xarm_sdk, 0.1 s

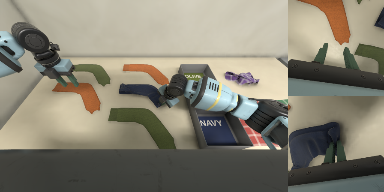R 503 -107 818, 21 15 -97, -79 -55 -26, 7. L 499 343 984, 1 0 -100, 1 -100 0, 43. Base. Head 0 54. Camera 166 0 1347, 59 0 -81, 0 -100 0
right.set_servo_cartesian([503.0, -106.9, 817.7, -165.1, 0.5, -54.8])
right.set_gripper_position(53)
left.set_servo_cartesian([499.2, 343.3, 984.3, -179.9, -0.6, 0.4])
left.set_gripper_position(334)
base.move(0.0, 0.0, 0.0)
head.move(0.0, 53.9)

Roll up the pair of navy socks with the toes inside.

right.set_servo_cartesian([505.0, -106.1, 821.3, -167.8, 0.5, -54.9])
right.set_gripper_position(48)
left.set_servo_cartesian([499.6, 343.1, 984.1, -179.9, -0.6, 0.4])
base.move(-0.1, 0.0, 0.0)
